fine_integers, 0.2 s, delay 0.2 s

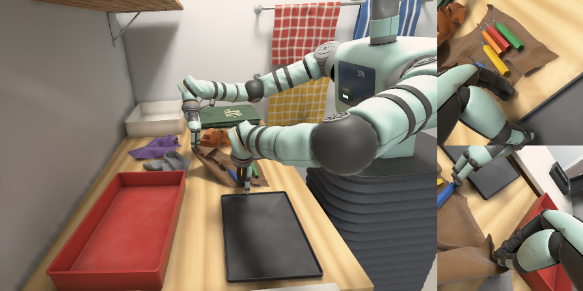R 594 -78 890, 5 1 -100, -2 100 1, 0, tips 10 33 105, 18 39 104, 3 42 105. L 449 71 805, -2 21 -98, -6 98 21, 50, tips 12 -8 104, 18 -71 105, 3 -71 105. Base. Camera 551 714 1258, -4 -90 -43, -100 7 -5
59366,-7803,88965,-358,30933,88,0,991,3343,10460,1806,3852,10427,264,4169,10550,44934,7138,80518,920,-31089,-3259,5029,1242,-786,10434,1755,-7074,10524,348,-7075,10510,0,0,0

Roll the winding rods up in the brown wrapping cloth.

59363,-7800,88973,-356,30930,81,0,1629,6185,9029,1483,2213,9557,443,3089,9945,44947,5494,80541,926,-31095,-3249,5020,1247,-775,10434,1751,-7090,10524,354,-7012,10507,-8,8,0
